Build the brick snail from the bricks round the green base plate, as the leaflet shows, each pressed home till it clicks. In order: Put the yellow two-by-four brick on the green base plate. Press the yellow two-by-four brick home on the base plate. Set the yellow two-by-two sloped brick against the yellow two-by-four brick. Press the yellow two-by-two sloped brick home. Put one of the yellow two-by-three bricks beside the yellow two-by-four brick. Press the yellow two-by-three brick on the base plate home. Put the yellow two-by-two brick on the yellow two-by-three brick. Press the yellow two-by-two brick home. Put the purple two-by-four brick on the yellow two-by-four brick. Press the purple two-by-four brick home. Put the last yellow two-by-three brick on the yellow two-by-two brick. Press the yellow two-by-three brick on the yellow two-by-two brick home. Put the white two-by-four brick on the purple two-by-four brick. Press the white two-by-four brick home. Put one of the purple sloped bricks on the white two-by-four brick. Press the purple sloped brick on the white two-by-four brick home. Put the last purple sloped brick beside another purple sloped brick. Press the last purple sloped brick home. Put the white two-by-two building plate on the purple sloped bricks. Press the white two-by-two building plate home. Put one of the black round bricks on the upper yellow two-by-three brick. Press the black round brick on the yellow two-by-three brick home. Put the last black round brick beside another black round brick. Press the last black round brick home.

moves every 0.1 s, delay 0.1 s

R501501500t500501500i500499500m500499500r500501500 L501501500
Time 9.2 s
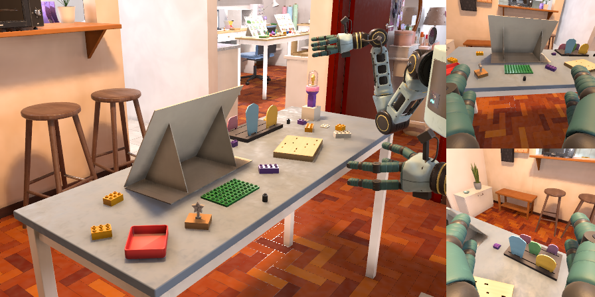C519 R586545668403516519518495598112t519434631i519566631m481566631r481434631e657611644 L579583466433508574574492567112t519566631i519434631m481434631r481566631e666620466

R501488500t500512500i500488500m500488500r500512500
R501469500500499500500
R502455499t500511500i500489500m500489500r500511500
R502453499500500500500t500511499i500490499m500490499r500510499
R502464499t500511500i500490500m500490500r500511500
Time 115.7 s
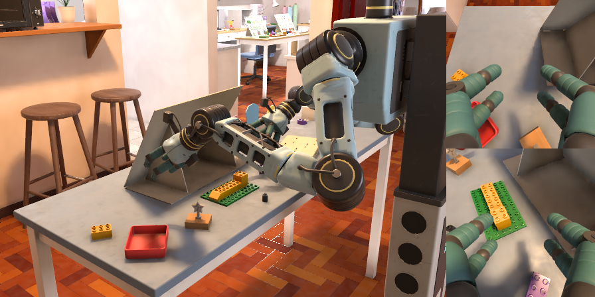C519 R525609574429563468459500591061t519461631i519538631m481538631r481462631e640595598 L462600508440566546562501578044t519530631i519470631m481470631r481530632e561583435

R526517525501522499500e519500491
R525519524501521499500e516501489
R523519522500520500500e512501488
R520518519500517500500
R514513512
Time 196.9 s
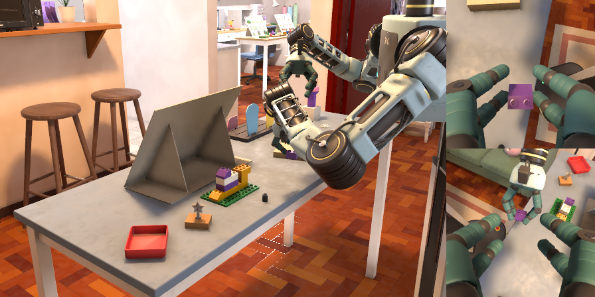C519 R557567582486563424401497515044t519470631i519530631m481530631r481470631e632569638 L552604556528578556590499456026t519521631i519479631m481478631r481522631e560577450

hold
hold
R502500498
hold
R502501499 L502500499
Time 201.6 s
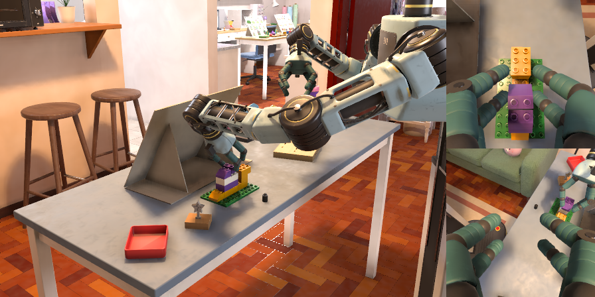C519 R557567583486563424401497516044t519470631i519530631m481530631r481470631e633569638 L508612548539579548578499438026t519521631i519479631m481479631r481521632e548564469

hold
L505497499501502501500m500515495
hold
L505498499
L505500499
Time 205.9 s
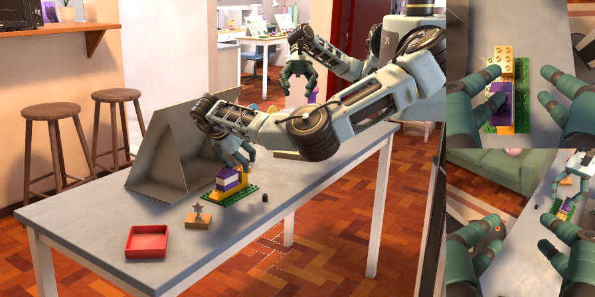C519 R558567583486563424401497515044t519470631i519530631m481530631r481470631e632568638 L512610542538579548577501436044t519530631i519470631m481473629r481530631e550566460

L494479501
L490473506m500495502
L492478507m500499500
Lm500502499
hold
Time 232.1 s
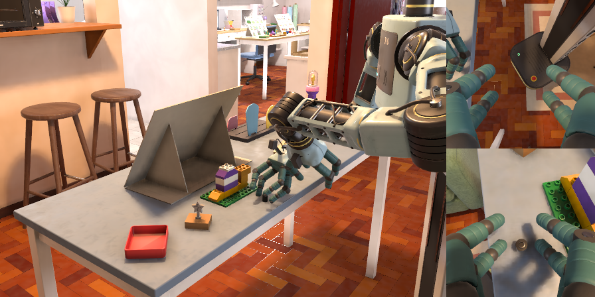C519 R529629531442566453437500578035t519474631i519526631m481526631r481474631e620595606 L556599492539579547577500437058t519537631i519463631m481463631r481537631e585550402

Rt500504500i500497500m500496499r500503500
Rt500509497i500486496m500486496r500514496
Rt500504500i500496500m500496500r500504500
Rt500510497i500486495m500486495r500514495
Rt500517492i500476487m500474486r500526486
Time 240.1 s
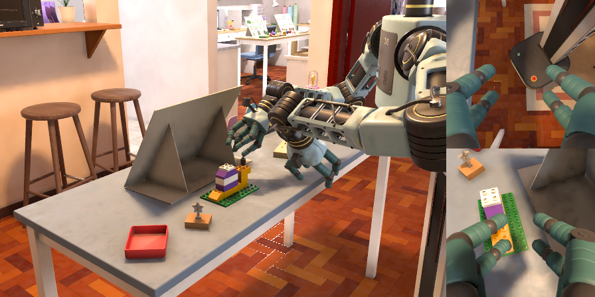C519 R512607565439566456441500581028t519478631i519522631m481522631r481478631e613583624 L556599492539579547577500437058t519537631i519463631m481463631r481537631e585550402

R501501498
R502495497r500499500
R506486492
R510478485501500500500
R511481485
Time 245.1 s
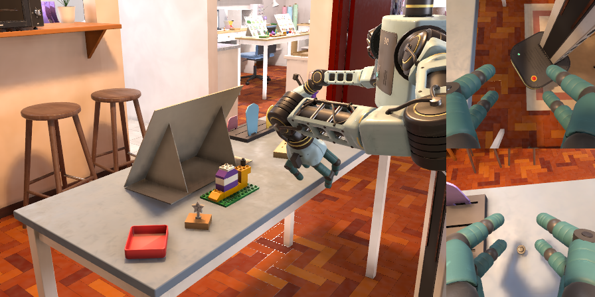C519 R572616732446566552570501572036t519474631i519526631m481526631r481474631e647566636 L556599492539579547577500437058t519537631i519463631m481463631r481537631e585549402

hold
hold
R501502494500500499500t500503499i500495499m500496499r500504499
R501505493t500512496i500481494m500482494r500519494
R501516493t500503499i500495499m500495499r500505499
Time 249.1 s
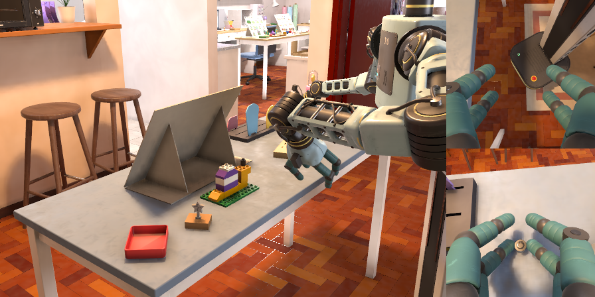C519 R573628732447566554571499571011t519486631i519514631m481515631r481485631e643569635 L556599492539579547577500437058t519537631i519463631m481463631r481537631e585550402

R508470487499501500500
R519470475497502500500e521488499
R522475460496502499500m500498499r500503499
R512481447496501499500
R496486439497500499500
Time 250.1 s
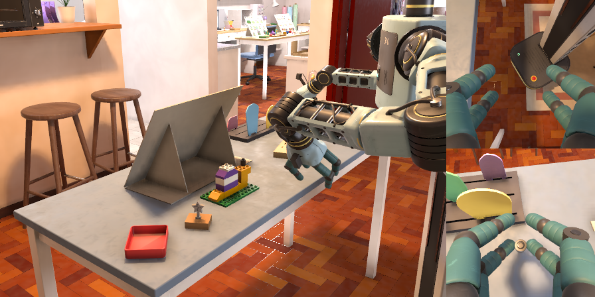C519 R572611702449569551571500570012t519486631i519514631m481515631r481485631e664569624 L556599492539579547577500437058t519537631i519463631m481463631r481537631e585550402

R469498436499496501500e486512500
R469498436499495500500e484512502
R469499436499495500500e481512504
R470499436500495500500e479513504
R471499436500495501500e477513504
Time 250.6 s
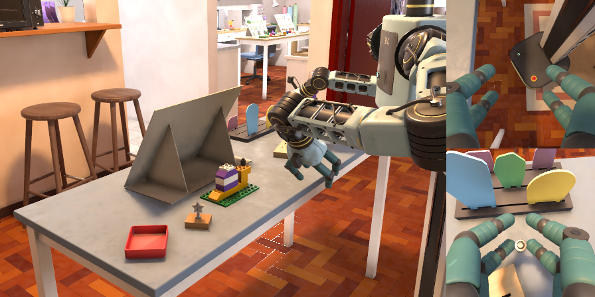C519 R559610676447569549568500574012t519486631i519514631m481515631r481485631e663575619 L556599492539579547577500437058t519537631i519463631m481463631r481537631e585550402

R472498436500495501500e475514505
R473498436500495501500r500504499e472515505
R473499436500495500500m500496499e469516505
R474499436500494500500e466516504
R474498436500494500500e464517502
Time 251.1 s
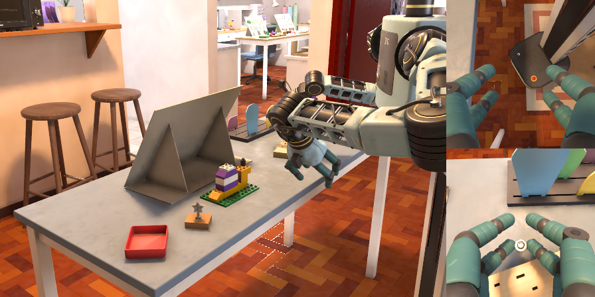C519 R547609650444569546563500578012t519486631i519514631m481515631r481486631e657581617 L556599492539579547577500437058t519537631i519463631m481463631r481537631e585550402

R475498436500494500500e462518498
R476498436500495501500e460518495
R476498435500495501500e459519491
R477498435500495501500e458519487
R478498434501494500500e457518483
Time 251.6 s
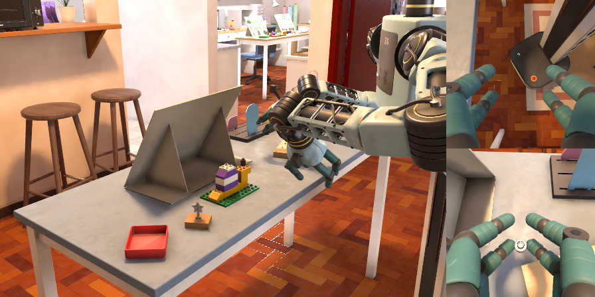C519 R537608624440568542558500582012t519486631i519514631m481514631r481486631e644588614 L556599492539579547577500437058t519537631i519463631m481463631r481537631e585550402

R478498434501494500500m500496498e458517479
R479497434501494501500e459515476
R480497434500494501500e460513474
R481497433500494501500e461510473
R482497433500494501500e462507471
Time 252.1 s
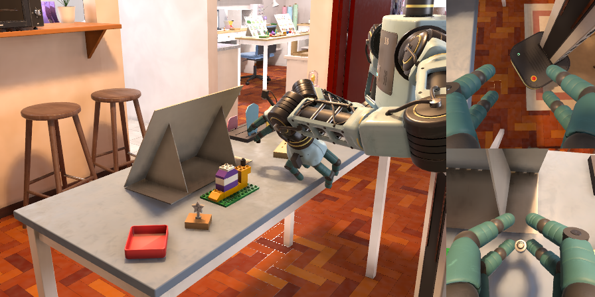C519 R527607597437567539552499586012t519486631i519514631m481514631r481486631e629596604 L556599492539579547577500436058t519537631i519463631m481463631r481537631e585550402

R482497433501494500500e463505470
R483497433501494500500m500496499e464502468
R485496437501494501500e467500470
R487497443500495501500r500504498e472498473
R491497457500496501500
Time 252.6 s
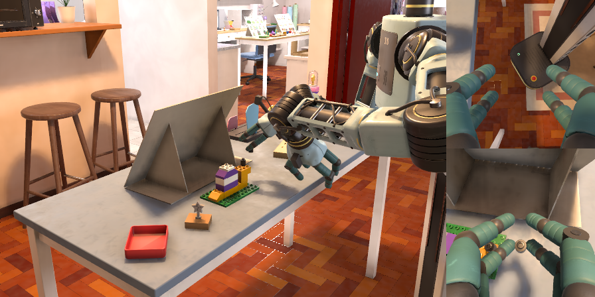C519 R519605570434566535545498589012t519486631i519514631m481514631r481486631e615598589 L556599492539579547577500437058t519537631i519463631m481463631r481537631e585550402

R495499474m500496499
hold
hold
Rr500504499
Rm500496499
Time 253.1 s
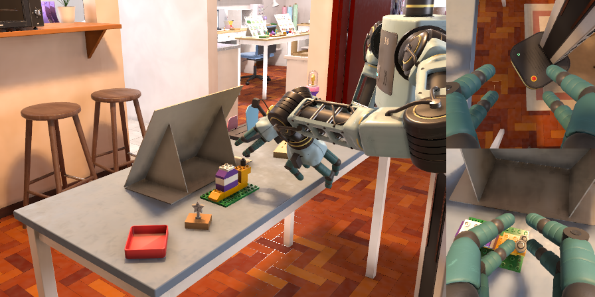C519 R517604559432566533542498591012t519486631i519514631m481514631r481486631e611598583 L556599492539579547577500437058t519537631i519463631m481463631r481537631e585550402

hold
hold
hold
R501502499
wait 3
R502508499500499500500
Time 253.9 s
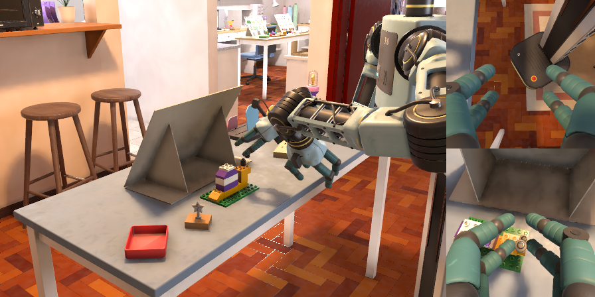C519 R517604559432566532542499591012t519486631i519514631m481514631r481486631e611598583 L556599492539579547577500437058t519537631i519463631m481463631r481537631e585550402

R503514499
R503518499r500505499
R502518499
R501514499
R501510499
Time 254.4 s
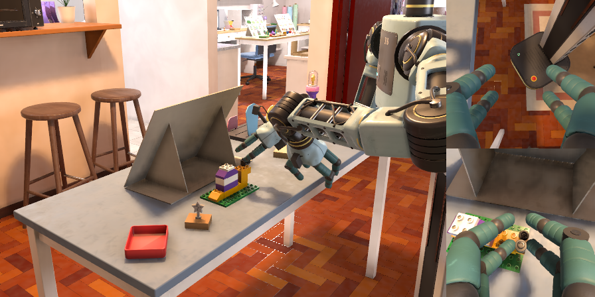C519 R517610559432566532541499591012t519486631i519514631m481514631r481486631e613598584 L556599492539579547577500437058t519537631i519463631m481463631r481537631e585550402

Rm500495499
hold
Rr500504499
Rm500495498
hold
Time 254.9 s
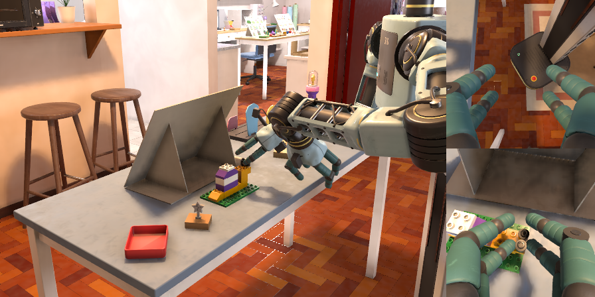C519 R517611559432566532541499591012t519486631i519514631m481514632r481486631e614599584 L556599492539579547577500437058t519537631i519463631m481463631r481537631e585550402

hold
hold
R500501499
R500502499r500505498
R500503499
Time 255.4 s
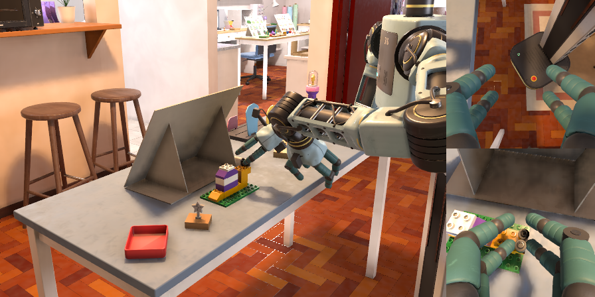C519 R517611559432566532541499591012t519486631i519514631m481514631r481486632e614599584 L556599492539579547577500437058t519537631i519463631m481463631r481537631e585550402

R500504499
R500505499r500504498
R500505499
hold
hold
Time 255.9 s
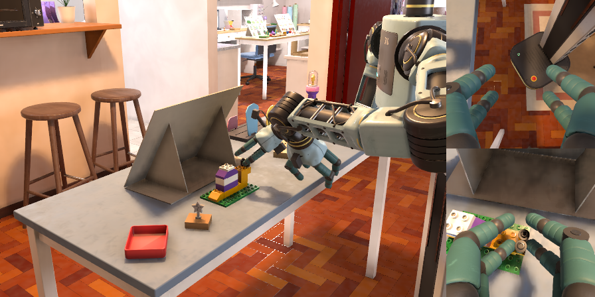C519 R517612559432566532541499591012t519486631i519514631m481514631r481486631e614599584 L556599492539579547577500437058t519537631i519463631m481463631r481537631e585550402

hold
Rt500494500i500507500m500502499r500498499
Rt500492500i500508500m500506499r500494499
Ri500507500m500507499r500493499
Rm500506500r500494500
Rr500496501
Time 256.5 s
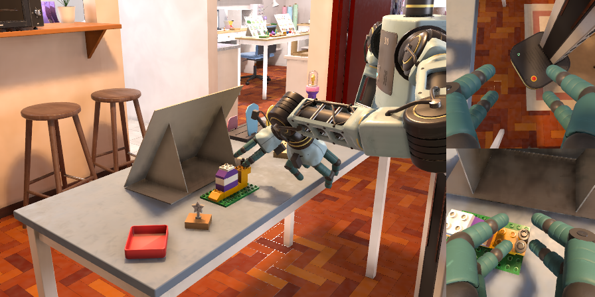C519 R517613559432566532541499591026t519479631i519521631m481519630r481481630e614599584 L556599492539579547577500437058t519537631i519463631m481463631r481537631e585550402

Rm500502501
Rr500499501
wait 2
R502489499
R501480498e487497503
R500478494
R499484489
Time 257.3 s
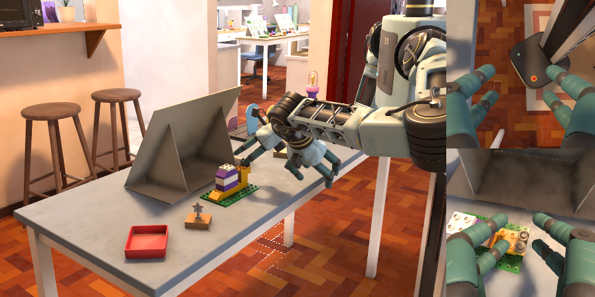C519 R517610560432566532541499591028t519478631i519522631m481522631r481478631e614599584 L556599492539579547577500437058t519537631i519463631m481463631r481537631e585550402

R499493484
R498499482
R499502486
R500505492
R501510496
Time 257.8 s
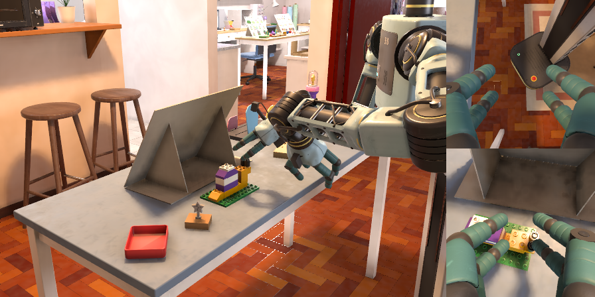C519 R516606554432566532541499591028t519478631i519522631m481522631r481478631e610598580 L556599492539579547577500437058t519537631i519463631m481463631r481537631e585550402

R501514498
R501512499
R501507499
R501502499
R501496500
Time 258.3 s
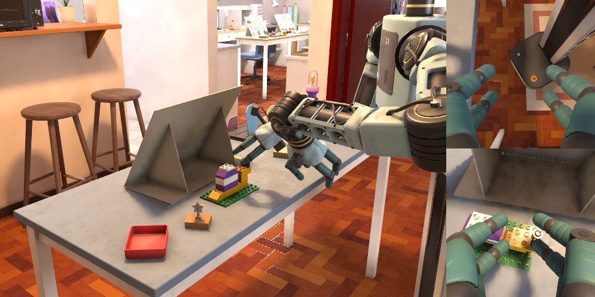C519 R516608554431565532541498591028t519478631i519522631m481522631r481478631e611598580 L556599492539579547577500437058t519537631i519463631m481463631r481537631e585550402

R504486506
R507478512e495499513
R508481512
R505489507
hold
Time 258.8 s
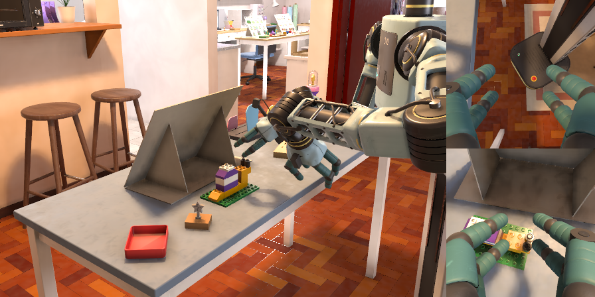C519 R517603557432566531541499591028t519478631i519522631m481522631r481478631e611598582 L556599492539579547577500437058t519537631i519463631m481463631r481537631e585550402

hold
hold
hold
R502497498t500488500i500512500m500512500r500488500
R502491498501501500500t500476500i500524500m500523500r500477500
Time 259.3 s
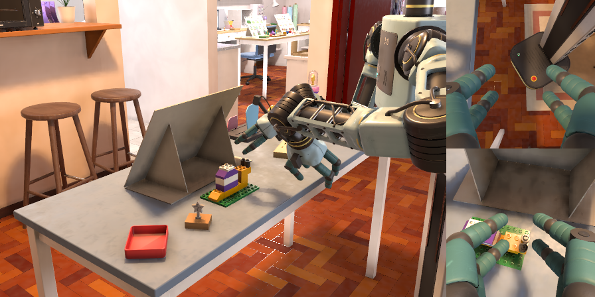C519 R517602558432566532541499591028t519478631i519522631m481522631r481478631e611598582 L556599492539579547577500437058t519537631i519463631m481463631r481537631e585550402

R506479494502504501500t500479500
R509468490502507502500e487496481
R507460492502506502500e486495475
R503457496501503501500
R498461502500498499500
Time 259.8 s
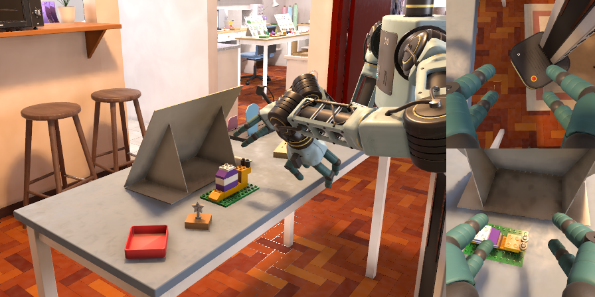C519 R519592556432564536546498589073t519455631i519545631m481544631r481456631e608597576 L556599492539579547577500437058t519537631i519463631m481463631r481537631e585550402

R494468505499494498500m500501500r500499500
R495480505499494498500
R497490502
hold
hold
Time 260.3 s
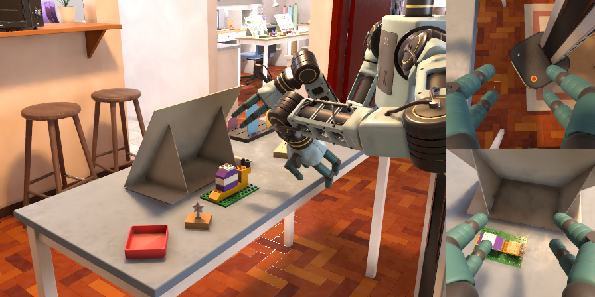C519 R518580558432566532541499591074t519455631i519545631m481545631r481455631e602595573 L556599492539579547577500437058t519537631i519463631m481463631r481537631e585550402

hold
hold
hold
hold
hold
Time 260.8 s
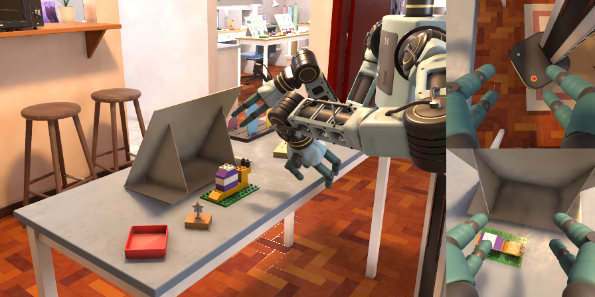C519 R518580558432566532541499591074t519455631i519545631m481545631r481455631e602595573 L556599492539579547577500437058t519537631i519463631m481463631r481537631e585550402

hold
hold
hold
hold
hold
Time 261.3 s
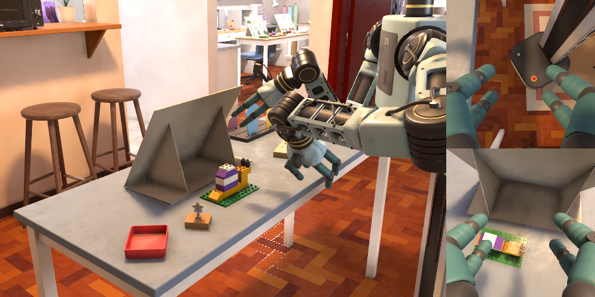C519 R518580558432566532541498591074t519455631i519545631m481545631r481455631e602595573 L556599492539579547577500437058t519537631i519463631m481463631r481537631e585550402

done
